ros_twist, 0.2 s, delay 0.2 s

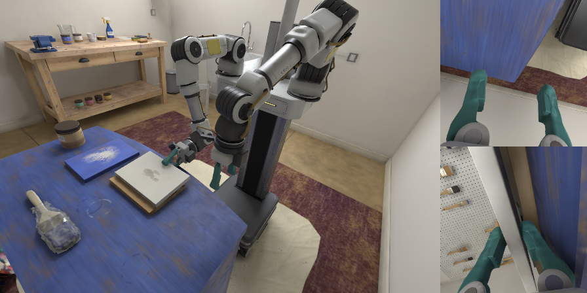R 545 -80 887, 99 0 -14, -14 0 -99, 15. L 563 160 999, 5 0 -100, -100 0 -5, 60. Camera 892 350 1357, -69 -44 -57, -59 80 9

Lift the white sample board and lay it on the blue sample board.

right_twist: {linear: {x: -0.004, y: -0.028, z: 0.068}, angular: {x: 0.01, y: -0.14, z: 0.00}}
right_gripper: {position: 0.000}
left_twist: {linear: {x: 0.000, y: 0.000, z: 0.000}, angular: {x: 0.00, y: 0.00, z: 0.00}}
left_gripper: {position: 0.060}
